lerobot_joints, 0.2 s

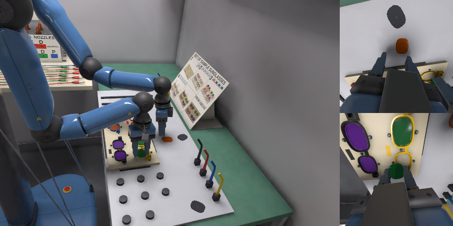R joints -4 0 109 -4 -109 -92, 430 -206 854, 1 -7 -100, 100 9 0, 38. L joints -32 30 67 -1 -90 12, 556 -80 857, 11 -4 -99, -35 -94 0, 54. Torso joints 708. Base. Camera 253 -875 1503, 32 78 -54, 95 -30 13
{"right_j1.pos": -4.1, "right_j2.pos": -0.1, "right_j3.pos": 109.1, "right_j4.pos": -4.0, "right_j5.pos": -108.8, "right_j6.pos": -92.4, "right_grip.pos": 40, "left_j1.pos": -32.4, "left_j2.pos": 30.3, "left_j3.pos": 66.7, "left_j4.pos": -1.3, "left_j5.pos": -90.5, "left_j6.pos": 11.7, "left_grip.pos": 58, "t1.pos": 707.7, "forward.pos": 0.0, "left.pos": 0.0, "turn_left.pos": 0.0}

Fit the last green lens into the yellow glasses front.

{"right_j1.pos": -4.4, "right_j2.pos": 3.2, "right_j3.pos": 105.1, "right_j4.pos": -0.6, "right_j5.pos": -108.5, "right_j6.pos": -86.7, "right_grip.pos": 30, "left_j1.pos": -31.3, "left_j2.pos": 32.9, "left_j3.pos": 62.4, "left_j4.pos": -2.6, "left_j5.pos": -87.9, "left_j6.pos": 18.3, "left_grip.pos": 58, "t1.pos": 707.7, "forward.pos": 0.1, "left.pos": 0.1, "turn_left.pos": 0.0}
